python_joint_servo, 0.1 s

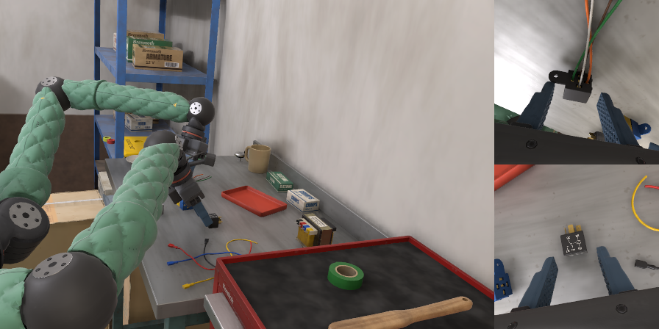R joints 110 -11 -77 98 -99 82 67, 478 456 30, 37 38 -85, 72 -69 1, 50. L joints 51 134 -44 119 -36 97 76, 294 643 35, -8 -41 -91, 98 -19 0, 54. Torso joints 294. Camera 929 -486 522, -33 89 -31, 92 38 11
right.servo_j([1.925, -0.200, -1.347, 1.714, -1.725, 1.440, 1.172])
right.gripper.move(0.050)
left.servo_j([0.898, 2.333, -0.770, 2.069, -0.635, 1.687, 1.327])
left.gripper.move(0.054)
torso.move(0.294)

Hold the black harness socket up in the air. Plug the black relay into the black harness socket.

right.servo_j([1.914, -0.205, -1.362, 1.709, -1.740, 1.427, 1.170])
left.servo_j([0.904, 2.335, -0.789, 2.090, -0.644, 1.665, 1.327])
